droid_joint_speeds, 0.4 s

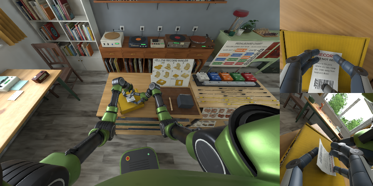R joints 0 18 75 44 -109 -51, 570 -17 108, 16 95 -25, 62 11 78, 27, tips 0 -25 146, 12 19 147, -12 19 146. L joints -17 27 76 32 -80 117, 642 4 84, 9 4 -99, 21 -98 -2, 35, tips 0 27 145, 12 -26 147, -12 -25 146. Torso joints 697. Base. Head -10 54. Camera 104 -13 834, 58 -10 -81, -17 -99 0

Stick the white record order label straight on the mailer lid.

[0.01, -0.04, 0.06, 0.00, -0.02, 0.01, 0.82, 0.000, 0.007, 0.000, 0.000, 0.000, 0.000, 0.000, 0.000, 0.000, 0.00, 0.00, -0.01, 0.00, 0.00, 0.00, 0.66, 0.000, 0.003, 0.000, 0.000, 0.000, 0.000, 0.000, 0.000, 0.000, 0.000, 0.000, 0.000, 0.000, 0.00, 0.00]
